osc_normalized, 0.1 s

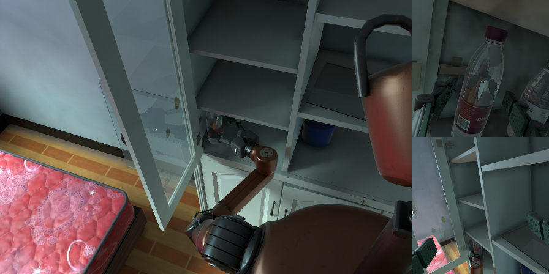R 362 -86 1579, 53 85 -7, 85 -52 11, 138. L 623 515 1100, 49 86 -13, 87 -49 0, 79. Camera -264 126 2228, 56 29 -78, 37 -92 -8

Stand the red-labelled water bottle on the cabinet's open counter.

[0.000, 0.000, 0.000, 0.000, 0.000, 0.000, -1.00, 0.020, 0.037, -0.005, 0.000, 0.000, 0.000, -0.15]
